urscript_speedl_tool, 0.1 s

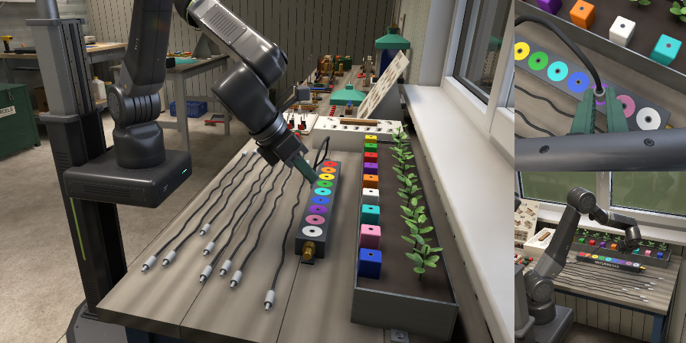R 102 303 694, 61 77 19, 30 0 -95, 11. Base. Camera 1278, 0 39 92, 100 1 0

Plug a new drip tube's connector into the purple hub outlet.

speedl(in_tool([-0.044, -0.007, 0.115, -0.10, 0.22, 0.11]), a=5)
rq_move(254)
set_base([0.000, 0.000, 0.00])
